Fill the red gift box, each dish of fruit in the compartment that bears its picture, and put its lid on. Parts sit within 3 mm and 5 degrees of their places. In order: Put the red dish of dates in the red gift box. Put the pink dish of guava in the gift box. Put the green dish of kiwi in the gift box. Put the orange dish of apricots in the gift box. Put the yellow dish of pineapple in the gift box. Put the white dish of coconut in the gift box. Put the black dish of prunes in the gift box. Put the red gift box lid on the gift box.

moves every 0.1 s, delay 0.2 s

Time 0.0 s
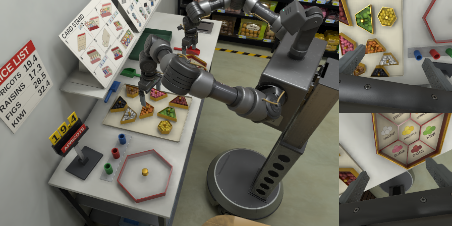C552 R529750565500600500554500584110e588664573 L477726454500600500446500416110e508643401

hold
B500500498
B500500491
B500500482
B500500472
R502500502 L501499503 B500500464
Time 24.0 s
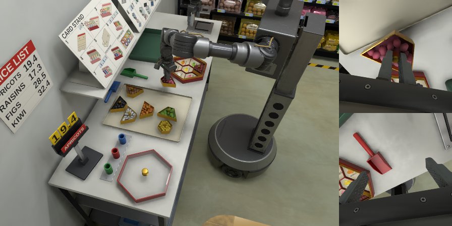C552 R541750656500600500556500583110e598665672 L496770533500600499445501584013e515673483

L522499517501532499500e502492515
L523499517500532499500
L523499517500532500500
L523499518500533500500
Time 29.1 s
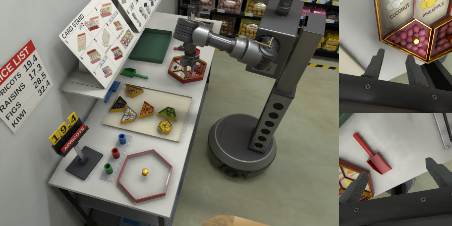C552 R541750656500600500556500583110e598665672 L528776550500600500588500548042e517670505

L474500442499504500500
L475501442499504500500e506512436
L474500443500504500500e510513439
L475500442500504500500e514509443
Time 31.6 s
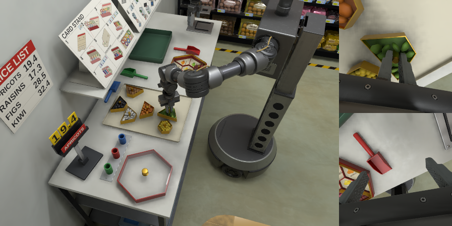C552 R541750656500600500556500583110e598665672 L498788483500600500593500536013e527689439

L500493500
L500486501
L502472504
L504462511500499500500
L511463528500493500500
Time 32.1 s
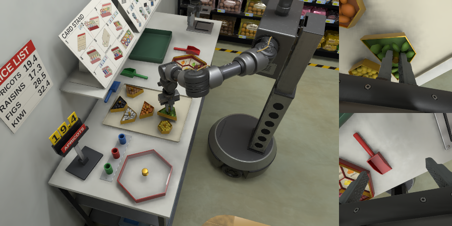C552 R541750656500600500556500583110e598665672 L498784484500600500593500536013e527688439

L517472544500485500500e488483525
L519484549499477500500e484488532
L518493546500470499500e485494532
L517499541500467499500e486495534
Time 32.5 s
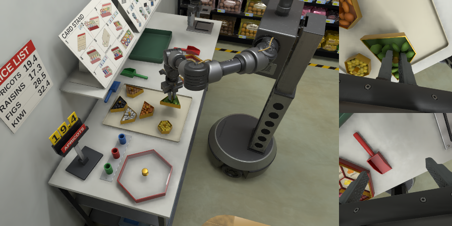C552 R541750656500600500556500583110e598665672 L503771496500600500587500549013e526681443

L517500539500466500500e488489534
L516500538500466500500e489492536
L516500539500466500500e490497535
L516499540500465500500
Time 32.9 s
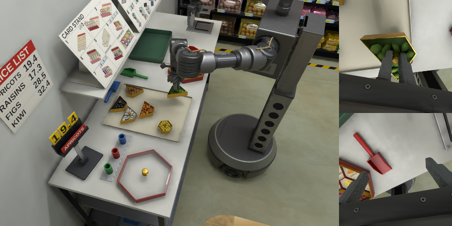C552 R541750656500600500556500583110e598665672 L510770513500600499557500582013e520677457

L515500539500466500500
L515500539500466500500
L516500538500466500500e495499539
L516499539500466501500e498490542
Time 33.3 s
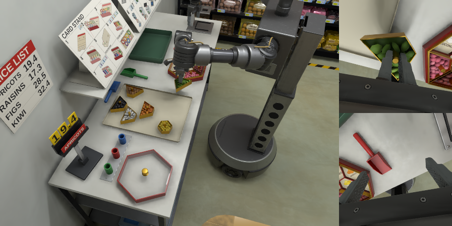C552 R541750656500600500556500583110e598665672 L516770529501600499512500599013e516677472

L516499538500466500500e500492541
L515499539500466500500e500499538
L515499539500466500500e501504538
L515500539500466500500e503506540
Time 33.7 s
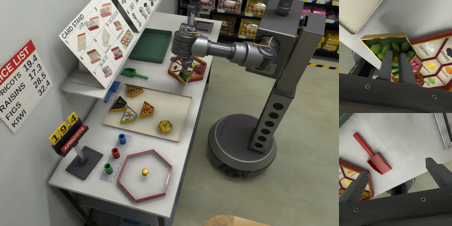C552 R541750656500600500556500583110e598665672 L522770545501600500465501594013e515675489

L516500538500467500500e505503539
L516499538500467500500e509495541
L516499539500466501500e510495540
L516499539500466501500e511501539
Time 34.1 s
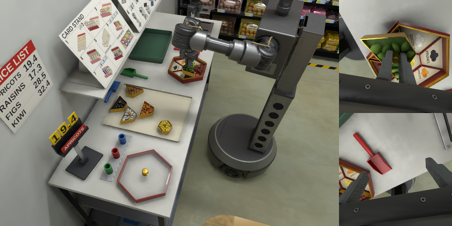C552 R541750656500600500556500583110e598665672 L529770561501600500426501567013e516677505

L517500540500467500500e511506537
L518501545501469500500e517501543
L519503549501474500500e522499548
L518506545500483500500e522503544
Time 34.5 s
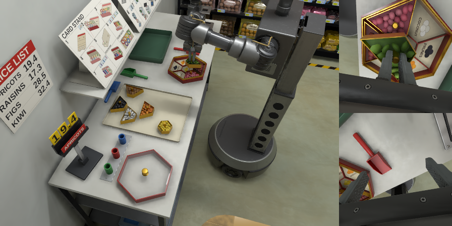C552 R541750656500600500556500583110e598665672 L535770577501600500403501526013e520677521

L515509536
L509511521501498500500
L503511509
L500506502
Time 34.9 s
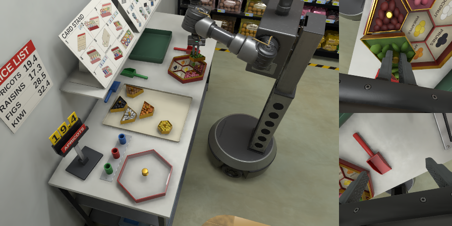C552 R541750656500600500556500583110e598665672 L542773595501600499400501506013e529678539

hold
hold
hold
hold
